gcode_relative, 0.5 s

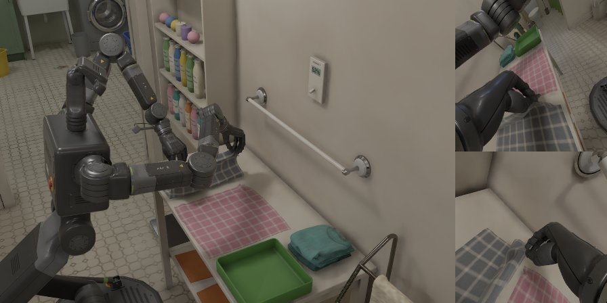R 639 43 871, 1 -5 -100, 98 20 0, 0, tips 15 43 123, 22 56 126, 4 54 125, -12 49 122, -28 51 109. L 376 21 871, 2 -9 -100, -22 97 -9, 0, tips 11 -52 119, 20 -45 123, 4 -59 128, -13 -48 122, -27 -50 109. Base. Camera -90 -1461 1841, 37 78 -50, 90 -44 -2

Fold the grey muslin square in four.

T1 G91 G1 X-4.5 Y32.0 Z-19.0 A0.8 B0.4 C0.7 S0.0
T2 G91 G1 X-4.1 Y33.1 Z-19.2 A1.7 B0.0 C-1.2 S0.0
